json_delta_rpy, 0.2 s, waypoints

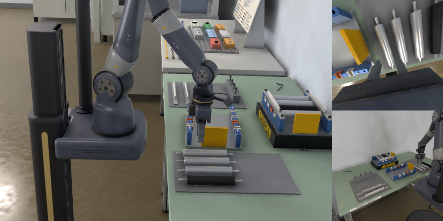R 358 -110 84, 0 1 -100, -2 -100 -1, 39. Base. Camera 181 -1448 756, 4 92 -40, 100 -3 4

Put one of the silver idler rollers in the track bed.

{"arm": {"position": {"x": 0.8, "y": -1.7, "z": -12.0}, "rotation": {"roll": -0.6, "pitch": 0.1, "yaw": 1.0}}, "base": {"forward": 0.0, "left": -0.1, "turn_left": 0.0}}
